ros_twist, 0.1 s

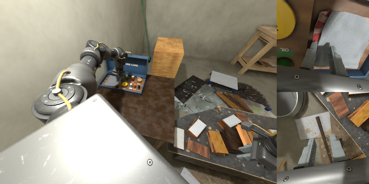R 452 -231 213, 0 -1 -100, 100 0 0, 29. L 466 676 54, -11 19 -98, -48 85 22, 25. Head 44 50. Camera 106 54 685, 46 45 -77, 69 -72 0

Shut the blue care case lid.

right_twist: {linear: {x: 0.000, y: 0.000, z: 0.000}, angular: {x: 0.00, y: 0.00, z: 0.00}}
right_gripper: {position: 0.029}
left_twist: {linear: {x: 0.018, y: -0.029, z: 0.113}, angular: {x: -0.12, y: -0.10, z: 0.00}}
left_gripper: {position: 0.025}
head: {pan: 0.00, tilt: 0.00}
